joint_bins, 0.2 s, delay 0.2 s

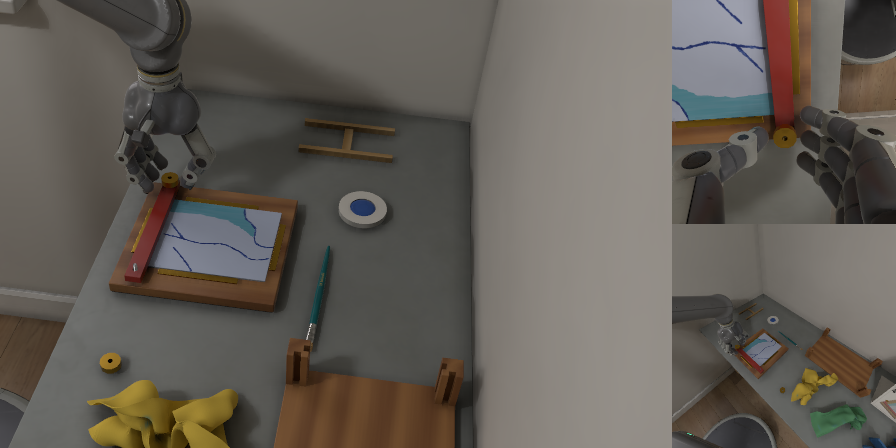R joints -63 40 -65 106 21 73 173, 559 132 64, 0 0 -100, -86 52 0, 37, tips 0 -30 176, 30 26 178, 0 30 179, -30 28 178. Torso joints 630. Base. Camera 474 -864 905, 26 67 -69, 95 -30 6

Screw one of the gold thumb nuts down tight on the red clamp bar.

134 121 139 128 121 122 97 66 128 128 128 128 128 128 128 128 128 128 128 128 128 128 128 128
